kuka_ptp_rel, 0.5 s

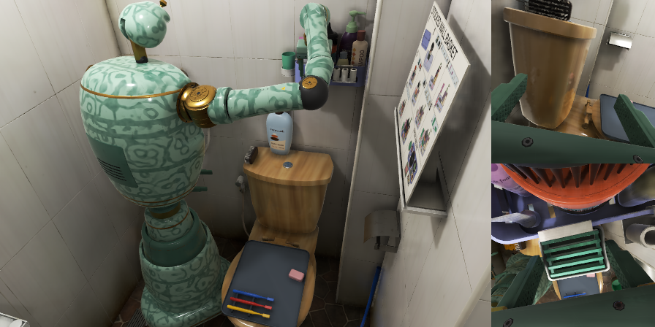R joints 117 70 -81 98 143 -127 -123, 475 -403 740, 24 8 -97, 30 -95 0, 75. L joints -12 2 -14 64 140 -71 55, 262 5 236, 46 -89 0, -89 -46 -2, 106. Torso joints 325. Base. Camera -608 -885 1228, 64 49 -60, 56 -83 -7

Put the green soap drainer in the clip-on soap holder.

R: PTP_REL {A1 2.20, A2 -0.48, A3 -0.40, A4 -1.01, A5 3.13, A6 -3.01, A7 1.90}
R: GRIP(73.3)
L: PTP_REL {A1 -0.02, A2 0.01, A3 0.01, A4 0.00, A5 0.04, A6 -0.06, A7 -0.01}
